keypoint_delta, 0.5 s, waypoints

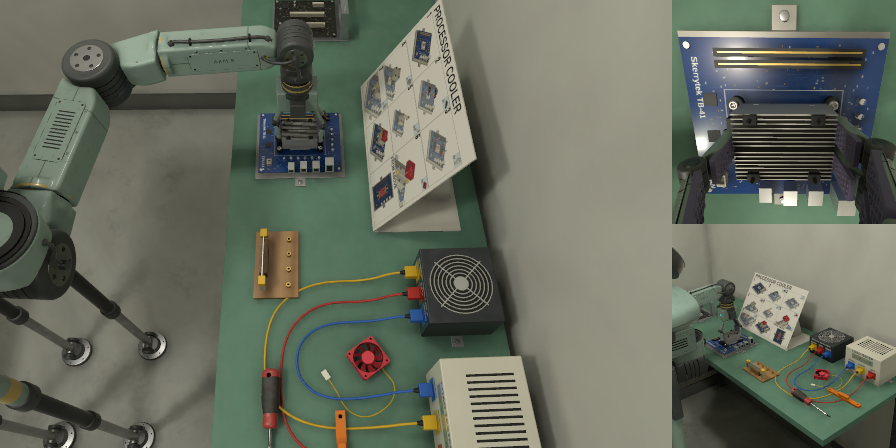R -53 891 732, 0 100 0, 100 0 5, 79. Camera 1745, 3 87 48, 100 -3 0

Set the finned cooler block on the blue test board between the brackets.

R501501499483499501513501503
